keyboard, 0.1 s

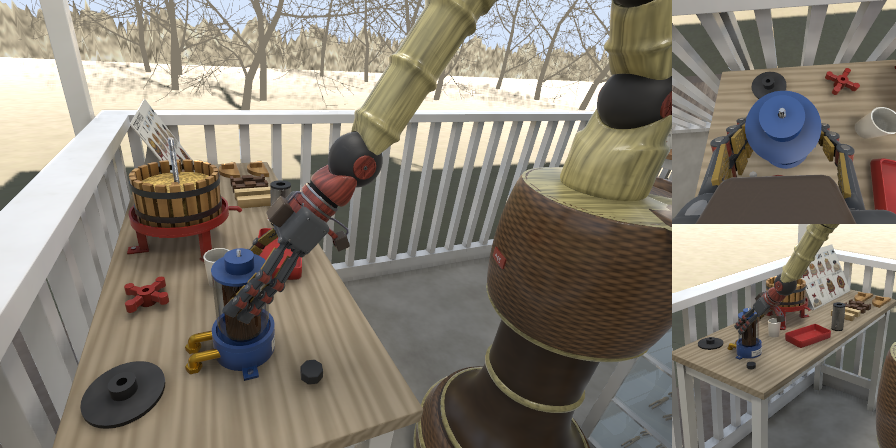R -133 366 464, -62 75 -22, -33 0 95, 84. Camera 492, 3 45 89, 100 -6 0

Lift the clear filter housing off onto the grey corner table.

> r10 x10
